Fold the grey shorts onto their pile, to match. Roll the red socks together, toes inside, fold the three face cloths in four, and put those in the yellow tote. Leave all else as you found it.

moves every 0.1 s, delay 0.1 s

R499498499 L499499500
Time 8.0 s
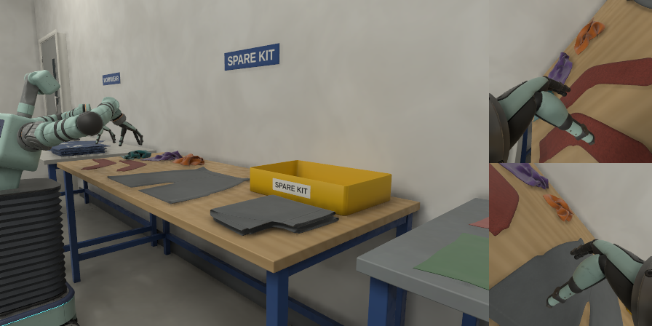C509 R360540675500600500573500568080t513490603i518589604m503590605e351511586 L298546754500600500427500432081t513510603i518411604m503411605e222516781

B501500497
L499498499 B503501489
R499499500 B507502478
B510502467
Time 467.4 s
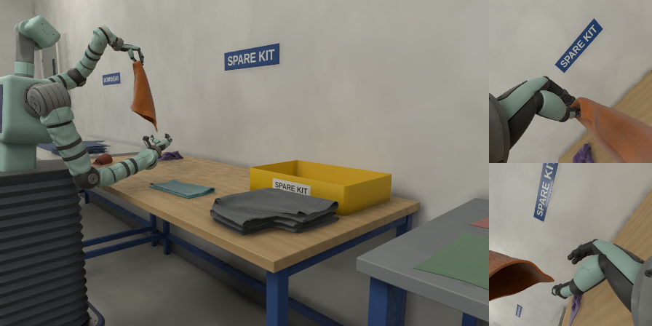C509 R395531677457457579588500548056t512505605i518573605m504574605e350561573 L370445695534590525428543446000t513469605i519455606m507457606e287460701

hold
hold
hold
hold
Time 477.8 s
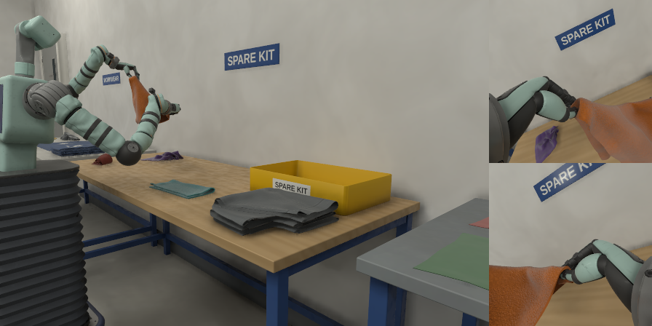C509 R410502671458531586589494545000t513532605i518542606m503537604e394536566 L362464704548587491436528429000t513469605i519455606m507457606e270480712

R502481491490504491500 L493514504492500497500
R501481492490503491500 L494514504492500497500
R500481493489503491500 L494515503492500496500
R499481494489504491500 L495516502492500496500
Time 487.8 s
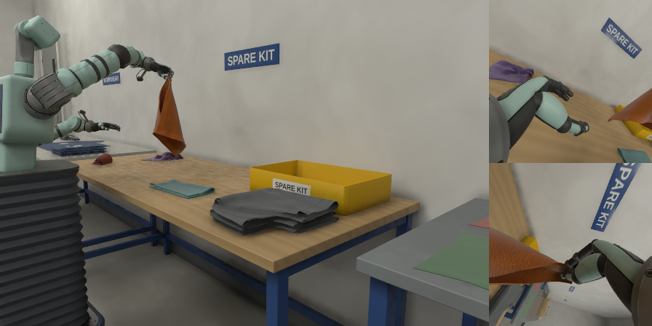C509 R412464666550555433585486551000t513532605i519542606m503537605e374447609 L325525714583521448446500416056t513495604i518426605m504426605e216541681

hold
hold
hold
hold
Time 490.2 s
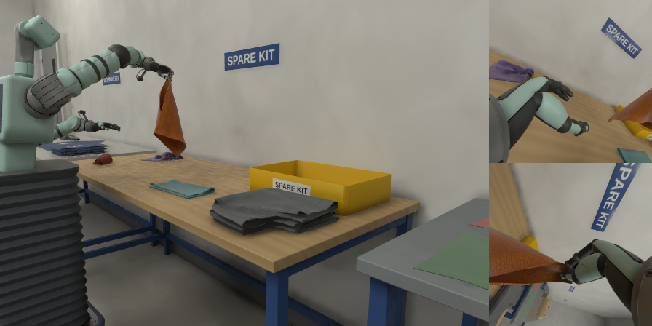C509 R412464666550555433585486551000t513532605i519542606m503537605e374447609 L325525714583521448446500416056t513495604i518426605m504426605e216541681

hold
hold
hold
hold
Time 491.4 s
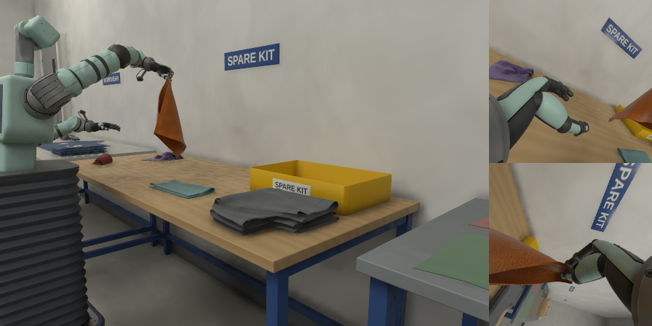C509 R412464666550555433585486551000t513532605i519542606m503537605e374447609 L325525714583521448446500416056t513495604i518426605m504426605e216541681

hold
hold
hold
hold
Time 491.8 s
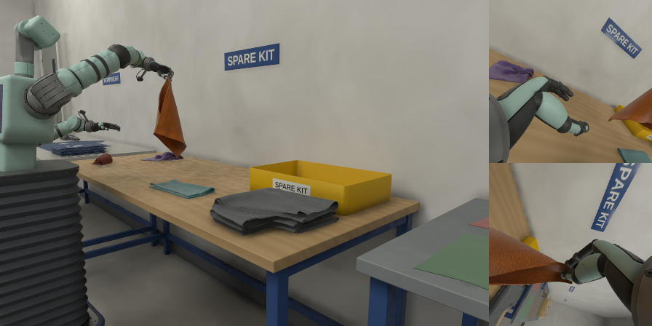C509 R412464666550555433585486551000t513532605i519542606m503537605e374447609 L325525714583521448446500416056t513495604i518426605m504426605e216541681

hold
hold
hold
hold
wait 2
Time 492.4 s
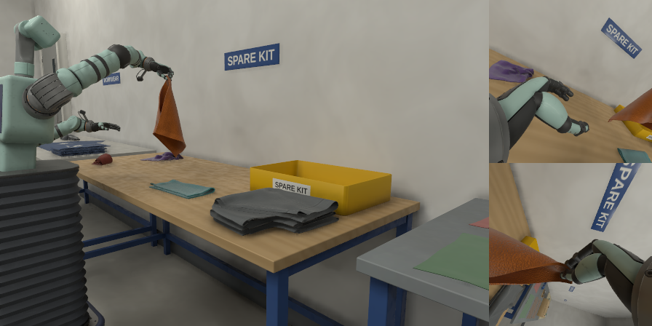C509 R412464666550555433585486551000t513532605i519542606m503537605e374447609 L325525714583521448446500416056t513495604i518426605m504426605e216541681

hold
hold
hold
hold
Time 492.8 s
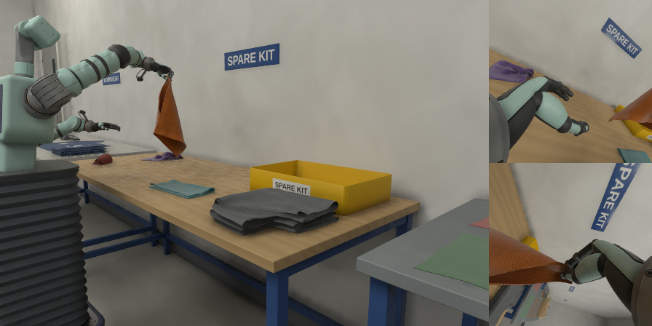C509 R412464666550555433585486551000t513532605i519542606m503537605e374447609 L325525714583521448446500416056t513495604i518426605m504426605e216541681

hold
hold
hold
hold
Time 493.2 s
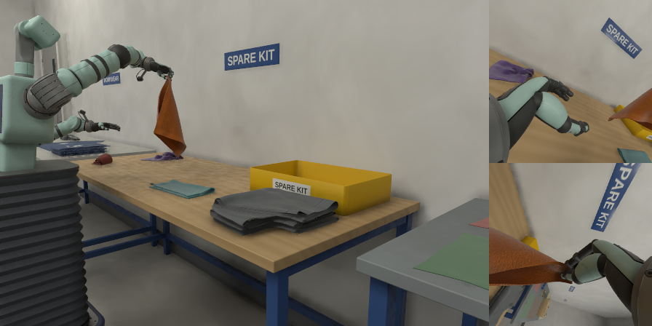C509 R412464666550555433585486551000t513532605i519542606m503537605e374447609 L325525714583521448446500416056t513495604i518426605m504426605e216541681

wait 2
L500498498
Le493489507
Le484471516
Le481460521
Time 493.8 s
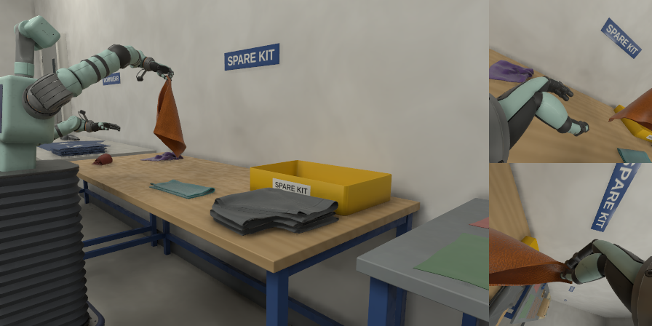C509 R412464666550555433585486551000t513532605i519542606m503537605e374447609 L325525714582521447446500416056t513495604i518426605m504426605e215539682

Le484457521
Le490461518
Le494466515
Le497472512
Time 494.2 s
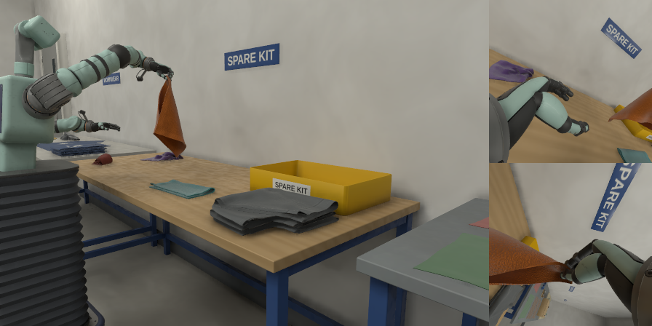C509 R412464666550555433585486551000t513532605i519542606m503537605e374447609 L325525714583521447446500416056t513495604i518426605m504426605e208521690

L502499497500499500500t500497500i500504500m500504500e499478509
R500498498500501500500 L505499493500497499500t500492500m500502500e501481508
R500499497500502500500 L509500487499496498500t500498500i500501500e507475513
R499499497500503500500 L512502482499494496500t500494500i500503500m500502500e513467518
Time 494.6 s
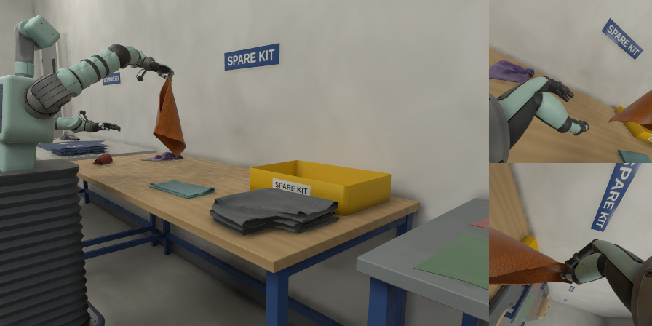C509 R412464666550555433585486551000t513532605i519542606m503537605e374447609 L326525713583520449448500415053t513494604i518428605m504427605e207510695

R500499498500503500500 L513502480499492496500t500501500i500501500e518471518
R500499498501503500500 L513502480498491497500e518489513
R500499498501503500500 L513504480498490497500
R499498498500503500500 L514503479499491497500
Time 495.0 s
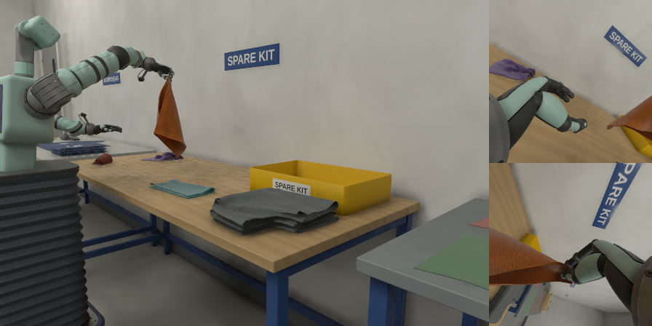C509 R412465666546555431587486547000t513532605i519542606m503537605e372448610 L332526706590514459458501409047t513490604i518430605m504430605e214499702

L514503479499492497500t500501500
R500499498500502500500 L515502479499492496500
R500499498500503500500 L515501479499491496500
R500499497500503500500 L516500479498491497500
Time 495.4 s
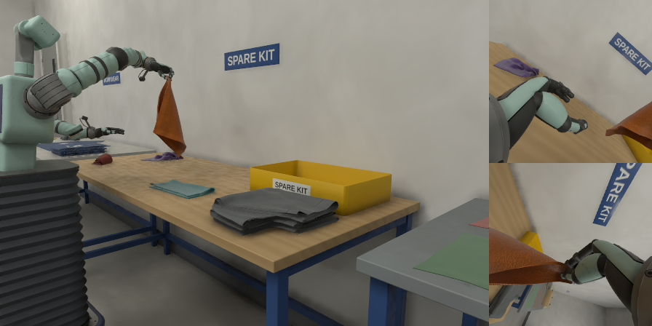C509 R412464666544555429589486544000t513532605i519542606m503537605e370449612 L338528698595508471471501404048t513491604i518430605m504430605e222509704

R500498497500503500500 L516500480498492497500
R499498497500503500500 L515499480499493496500
R499499497 L515499480500493495500
R500499498500502500500 L516499480501493495500
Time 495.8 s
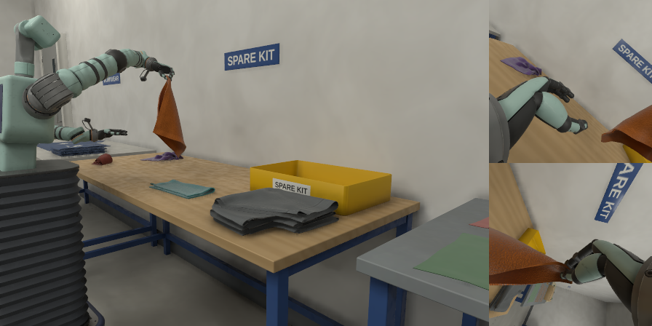C509 R412464666540555427591486539000t513532605i519542606m503537605e368451615 L345529690598503483483500401048t513491604i518430605m504430605e232523702

R500499498500502500500 L516499480501493495500
R499499497500502499500 L516499480500493495500
L516499479500494495500
R499499497500502500500 L516499480500494495500
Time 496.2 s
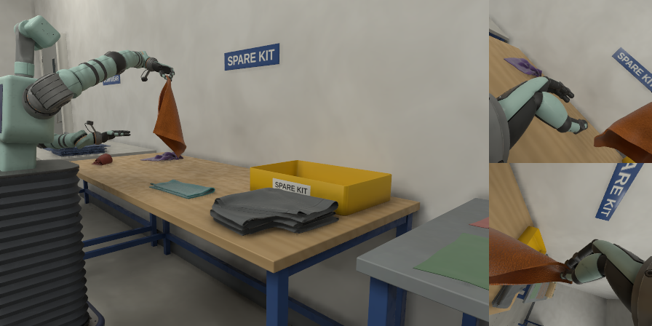C509 R412464666538555426592486537000t513532605i519542606m503537605e366452616 L353529682600495494494501400048t513491604i518430605m504430605e244538694

L516499480501494495500
R499499497500502500500 L516499480501493495500
R500498497 L516499480500493494500
R500498497500502500500 L516499480500494494500
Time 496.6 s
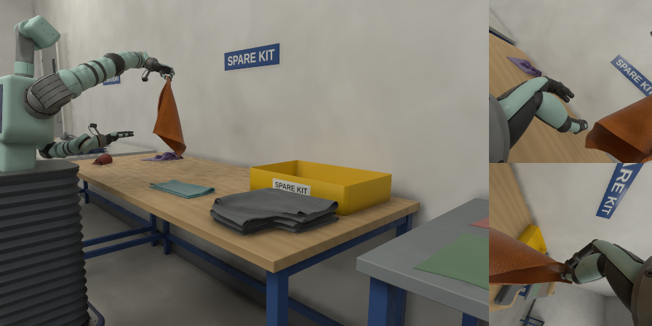C509 R412465666536555425593486534000t513532605i519542606m503537605e365454618 L360528674599488503504502400048t513491604i518430605m504430605e256549683

L516499480500494495500
R499500497500502499500 L516499481500494495500
L516499481500493495500
R499499498500502500500 L516499480501493495500e526505475
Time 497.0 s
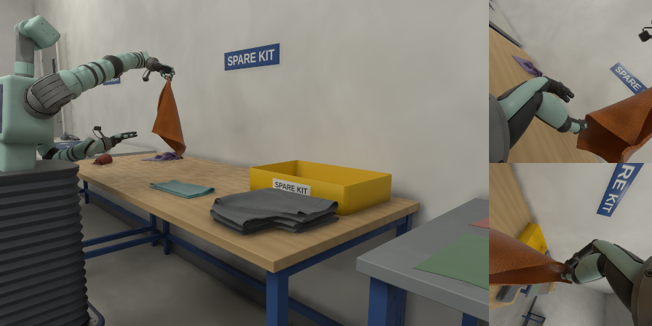C509 R412464666534555424594486532000t513532605i519542606m503537605e362456620 L367528667597479513514501401048t513491604i518430605m504430605e267556670

L516498480501494496500
R498498497500501499500 L515498481500494496500
R498497496 L514498483500494495500
R499498496501501499500e503504501 L511498486500496496500e512498488
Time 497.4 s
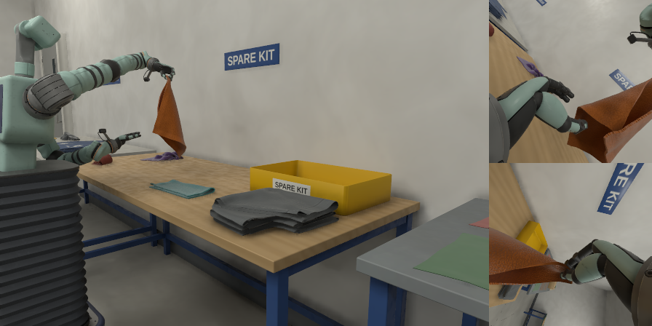C509 R412464666532555423595486529000t513532605i519542606m503537605e358459623 L374528659593473523524501403048t513491604i518430605m504430605e278557658

R500499496e500507502 L507498490500498498500e511497490
Re501506502 Le505498494
L500499499
hold
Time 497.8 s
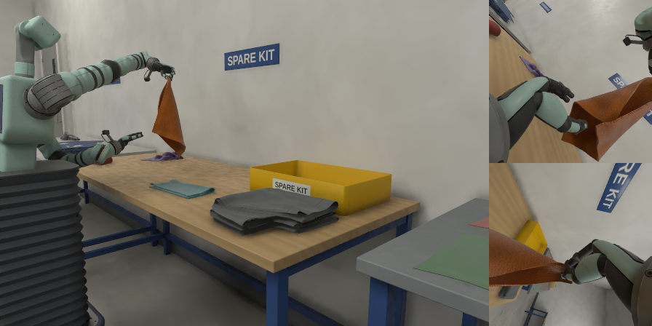C509 R412464665532555423595485528000t513532605i519542606m503537605e358460623 L378528655591469527528500404048t513491604i518430605m504430605e283557653

hold
hold
hold
hold
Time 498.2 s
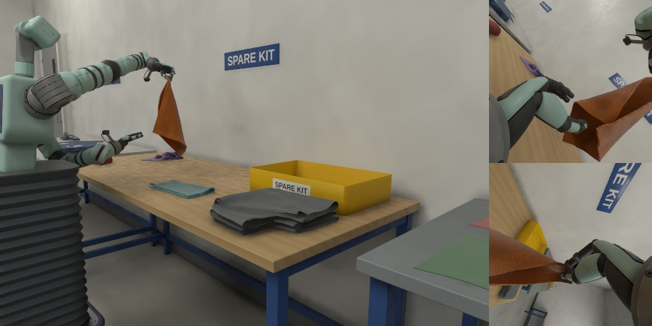C509 R412464665532555423595485528000t513532605i519542606m503537605e358460623 L378528655591469527528500404048t513491604i518430605m504430605e283557653

hold
hold
hold
hold
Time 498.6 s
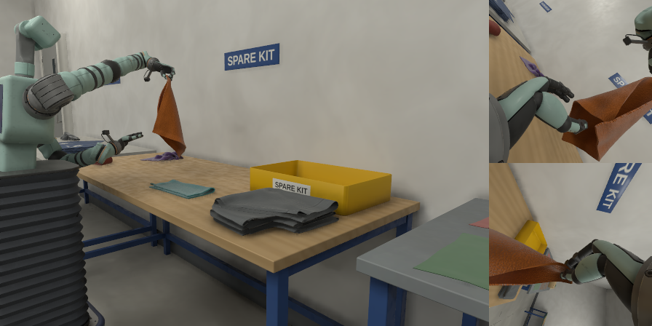C509 R412464665532555423595485528000t513532605i519542606m503537605e358460623 L378528655591469527528500404048t513491604i518430605m504430605e283557653

hold
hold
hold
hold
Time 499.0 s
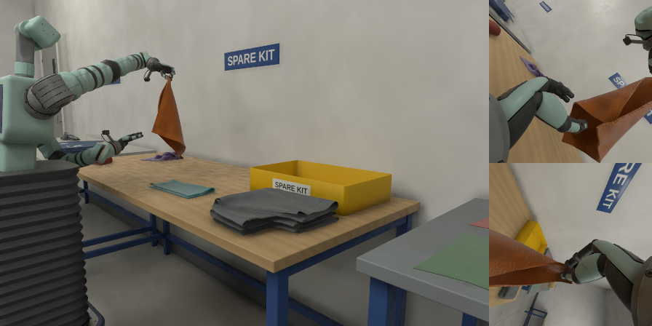C509 R412464665532555423595485528000t513532605i519542606m503537605e358460623 L378528655591469527528500404048t513491604i518430605m504430605e283557653

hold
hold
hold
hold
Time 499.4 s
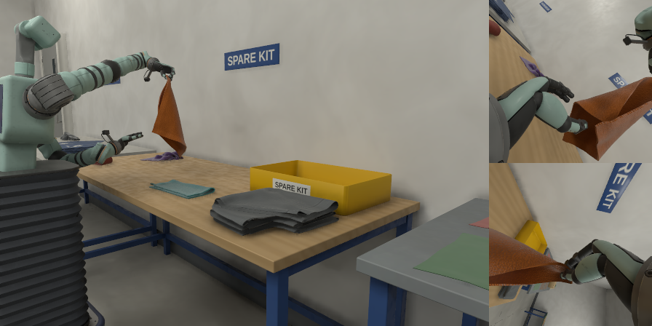C509 R412464665532555423595485528000t513532605i519542606m503537605e358460623 L378528655591469527528500404048t513491604i518430605m504430605e283557653

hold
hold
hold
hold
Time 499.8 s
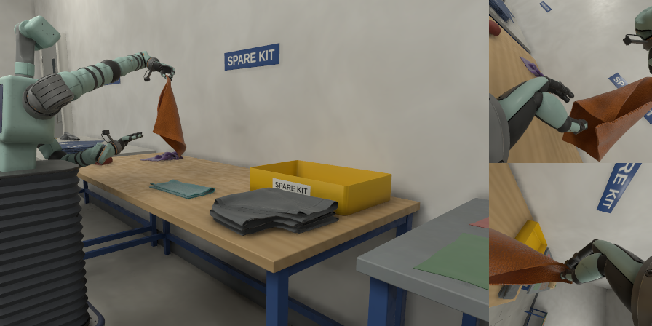C509 R412464665532555423595485528000t513532605i519542606m503537605e358460623 L378528655591469527528500404048t513491604i518430605m504430605e283557653

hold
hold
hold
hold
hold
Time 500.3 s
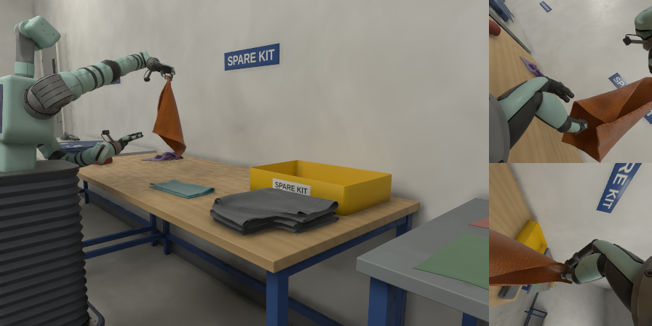C509 R412464665532555423595485528000t513532605i519542606m503537605e358460623 L378528655591469527528500404048t513491604i518430605m504430605e283557653

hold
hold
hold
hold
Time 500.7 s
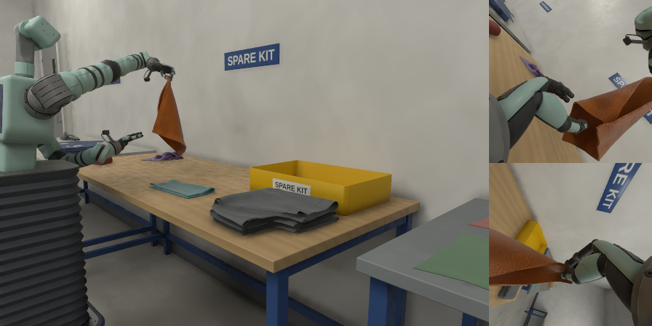C509 R412464665532555423595485528000t513532605i519542606m503537605e358460623 L378528655591469527528500404048t513491604i518430605m504430605e283557653

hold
L500492499500499501500t500503500i500497500m500497500
L501485500500498502500t500506500i500494500m500495500
L503478502499497502500i500495500m500495500e513493504
L504473503499497503500e520487512
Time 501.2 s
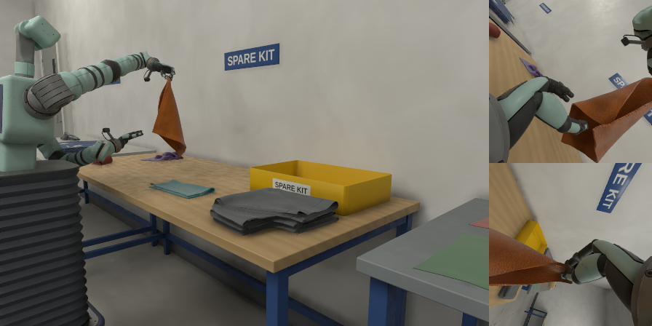C509 R412464666532555423595485528000t513532605i519542606m503537605e359460623 L378525655591471528529500404053t512493604i518428605m504428605e284557652

L506471503499497504500e521485512
L507471504499496504500e521485508
L507472504499496504500e521484507
L507472504499497504500e521482507
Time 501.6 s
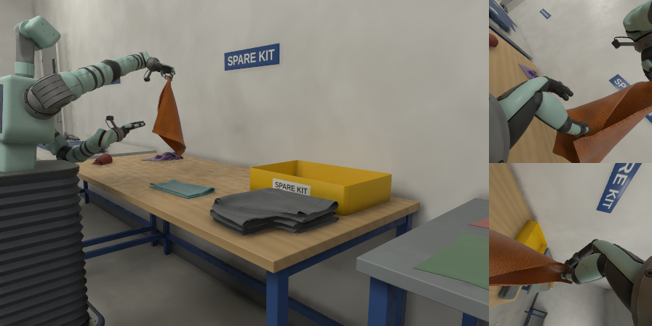C509 R412464666532555423595485528000t513532605i519542606m503537605e359460623 L381514658591476533534500406059t512497604i518425605m504425605e292551656

L509473505498497504500e522481507
L511474505498496504500e524478507
L513474505499496504500e525474509
L514475505499497504500e524471512
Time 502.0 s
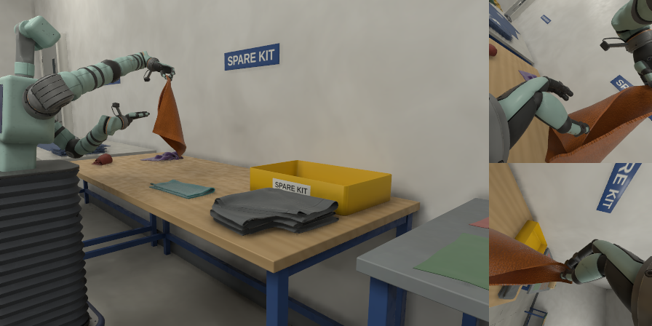C509 R412464665532555423595485528000t513532605i519542606m503537605e359460622 L385503660590483539540500408059t512497604i518425605m504425605e302543658

L511480504499498503500e519473512
L508486503499498502500e514478510
L503491501e508486506
hold
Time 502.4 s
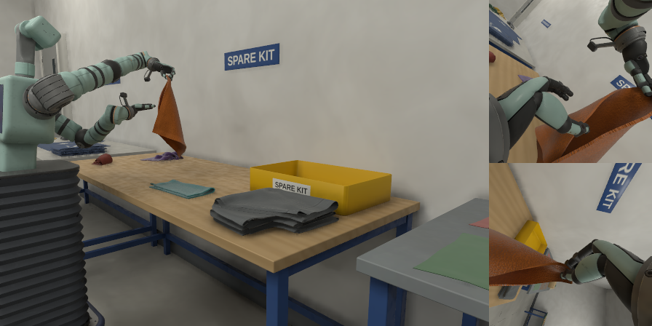C509 R412464666532555423595485528000t513532605i519542606m503537605e359460622 L391495663589487543543500410059t512497604i518425605m504425605e310531663

hold
hold
hold
L503498502
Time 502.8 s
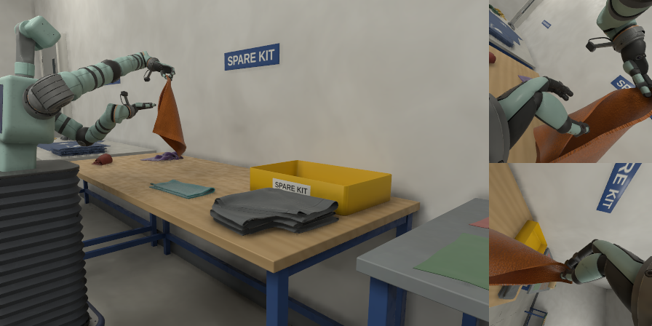C509 R412464665532555423595485528000t513532605i519542606m503537605e359460622 L391494663589488543543500410059t512497604i518425605m504425605e311530663

L506498505e504488510
L510498508e506481515
R498499497 L513498510e507481512
L514498511e506485508
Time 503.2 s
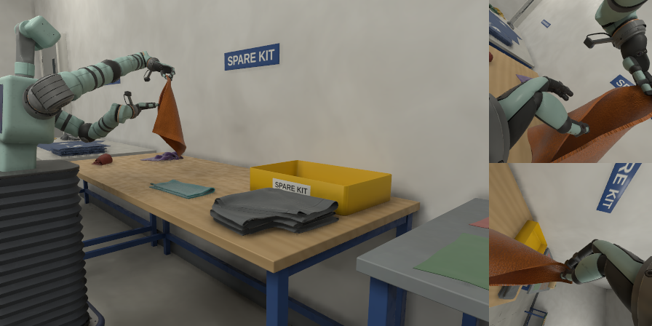C509 R412464666532555423595485528000t513532605i519542606m503537605e359460622 L395494666589487543544500410059t512497604i518425605m504425605e313526666

L513497511e505487505
L510497508
L506498505
L503498502
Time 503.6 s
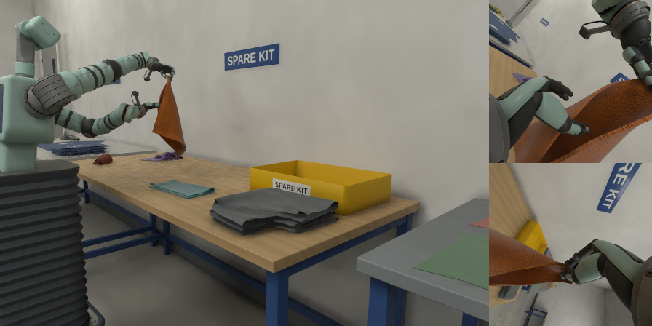C509 R412464666532555423595485528000t513532605i519542606m503537605e359459622 L400494670589487543544500410059t512497604i518425605m504425605e315521669

hold
hold
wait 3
L498501499t500496500i500502500m500503500
L497505500t500490500i500508500m500508500
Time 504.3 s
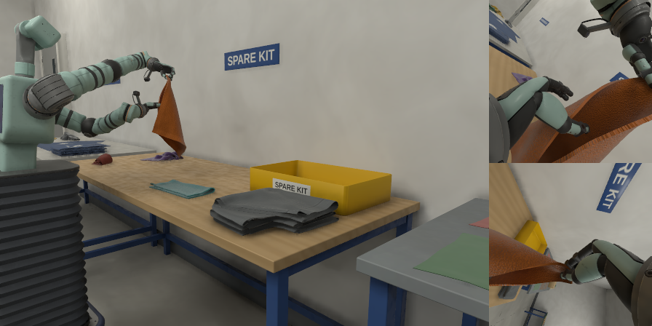C509 R412464665532555423595485528000t513532605i519542606m503537605e359459622 L401494670589488543543500410059t512497604i518425605m504425605e315520669

L495508500t500487500i500512500m500512500
L494509500t500488500i500512500m500512500
L494511501t500499500i500502500m500502500
L494511501t501492499i500504499m500502499
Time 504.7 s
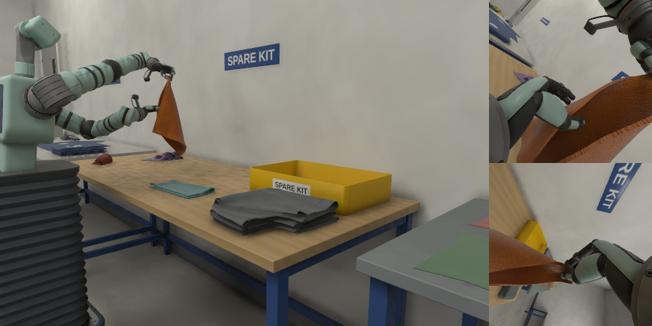C509 R412464666532555423595485528000t513532605i519542606m503537605e359459622 L400498671589488543543500410035t513484604i518437606m504437605e313523669

L493510500t502481495i500511497m500506498
L493509500t503471491i499519495m500510497e495504504
L493510501t502475491i499517495m500510498e495504505
L492510502i500512497m500508499
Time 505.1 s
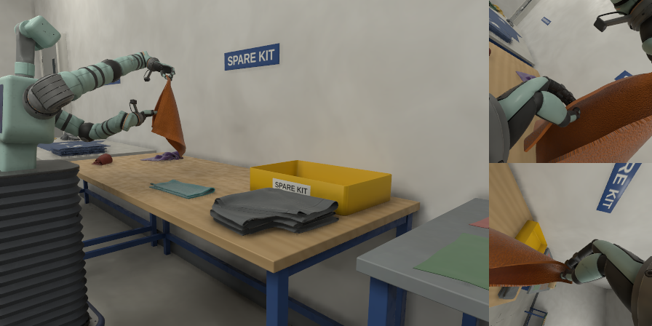C509 R412464665532555423595485528000t513532605i519542606m503537605e359459622 L397503671589487543543500410006t515465600i517449602m504444603e311526670

L491509502t500493498i500507499
L491509501t500498500i500505500m500502501
L491509501t499500501i500503500
L491509502t499502501i500502500m500499501
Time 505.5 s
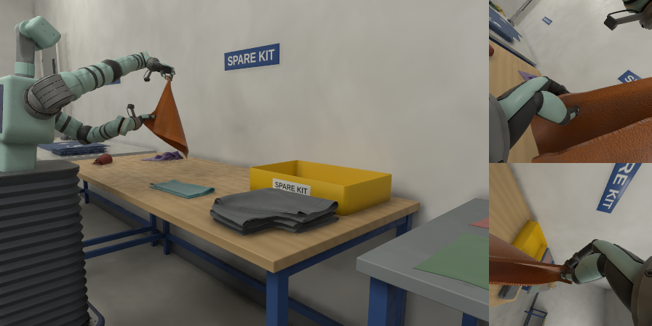C509 R412464666532555423595485528000t513532605i519542606m503537605e359459622 L394508672589487543543500410003t515465601i517450604m504449603e307529672

L490509502t499503502m500500501
L490507502t499503502i500499501m500499501
L492505502t499503502i500498501
L494503501t499503501
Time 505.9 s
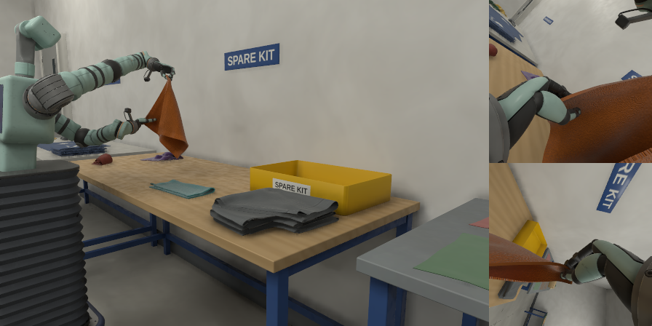C509 R412464666532555423595485528000t513532605i519542606m503537605e359459622 L390512674589488543543500410007t514469603i517450604m504448604e304532673

Lt499507501i500495501m500497501
Lt499510501i500492501m500493501
L499499499
hold
